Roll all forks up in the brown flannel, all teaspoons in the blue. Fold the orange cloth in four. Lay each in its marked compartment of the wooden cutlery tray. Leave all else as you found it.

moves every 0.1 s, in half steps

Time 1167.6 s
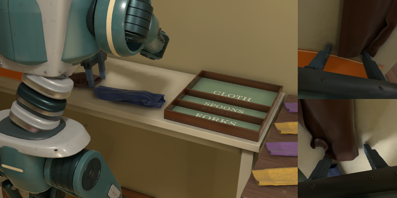C528 R455677623509600496541500591072e504620573 L401677647491600504461501408071e344590616

hold
R500500500
hold
R500500500500500500497 L500502500502500501497
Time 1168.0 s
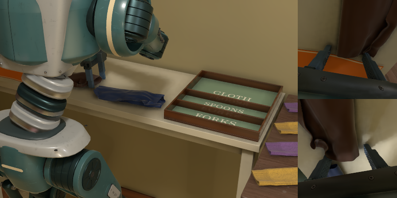C528 R454677623509599495541501591072e503620573 L401677647491600504461500408071e344590616

R500500500
L500502500500500500497
R500500500500500500497
L499502502500500500497
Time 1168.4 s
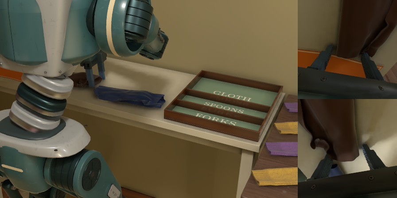C528 R454677623509599495541501591066e503620573 L401677647491599504461500408062e344590616

R500500500500500500497
L500502500502500501497
R500500500500500500497
L500502500501500498497
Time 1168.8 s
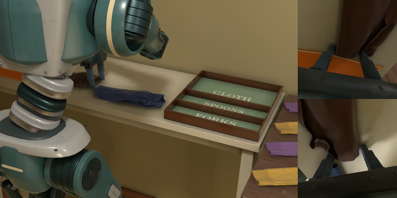C528 R454677623509599495541501591060e504620573 L401677647490599505461500408057e344590616

R500500500500500500497
L500502500500500500497
R500500500500500500497
L499502502500500500497
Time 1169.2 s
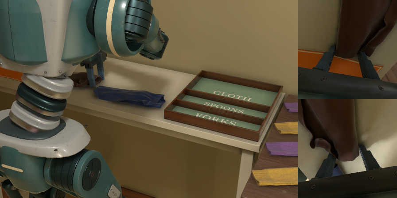C528 R454677623509599495541501591054e504620573 L401677647491599504461500408051e344590616

R500500500500500500497
L500502500502500501497
R499500502500500500497
L500502500500500500497
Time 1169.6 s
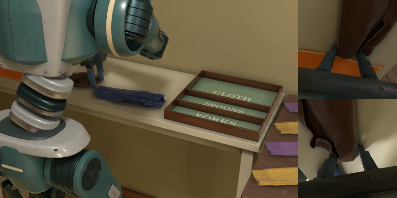C528 R454677623509599495541501591048e504620573 L401677647490599505461500408048e344590616

R500500500500500500497
L500502500501500498497
R500502500500500500497
L500502500500500500497
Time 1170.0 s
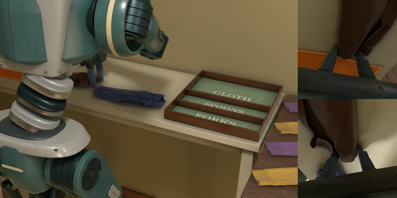C528 R454677623509599495541500591042e504620573 L401677647491599504461501408039e344590616

R500500500500500500497
L499502502500500500497
R500500500500500500497
L500502500502500501497
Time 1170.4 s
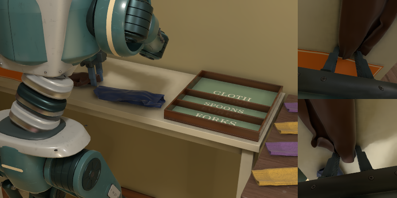C528 R454677623509599495541500591036e504620573 L401677647491599504461500408033e344590616

R500500500500500500497
L500502500500500500497
R500500500500500500497
L500502500500500500497
